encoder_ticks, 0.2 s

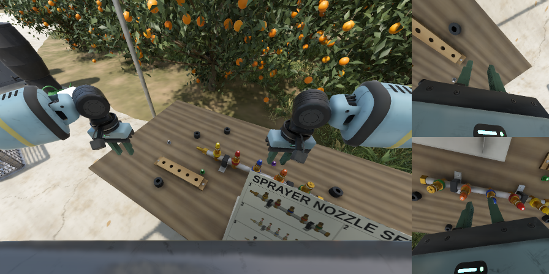R joints 121 53 -106 119 94 -81 69, 416 -240 181, 0 0 -100, 8 100 0, 33. L joints 108 57 -92 107 89 -88 49, 466 300 168, 0 0 -100, 1 100 0, 34. Torso joints 471. Base. Camera 150 -1 572, 69 0 -72, 0 -100 0
3423,2653,842,3403,3116,1123,2836,33,3275,2696,996,3264,3063,1049,2609,34,471,0,0,2048

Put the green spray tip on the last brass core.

3418,2545,862,3358,3136,1126,2935,33,3275,2697,996,3265,3063,1048,2610,34,471,0,0,2048
